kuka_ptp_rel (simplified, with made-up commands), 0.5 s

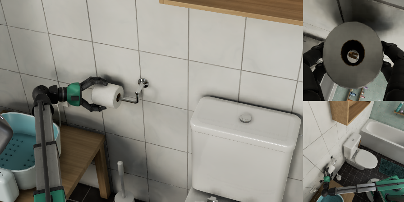R joints -79 195 195 -79 -91 72, 458 803 734, 96 -20 -20, 25 26 93, 86, tips 18 -53 147, 18 50 148, -18 50 148, -18 -52 147. Torso joints 453. Camera 44 -753 2053, 28 70 -65, 91 -41 -4

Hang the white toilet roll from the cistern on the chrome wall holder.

PTP_REL {A1 2.98, A2 -13.9, A3 -13.8, A4 0.45, A5 2.79, A6 -1.22}
GRIP(71.9)
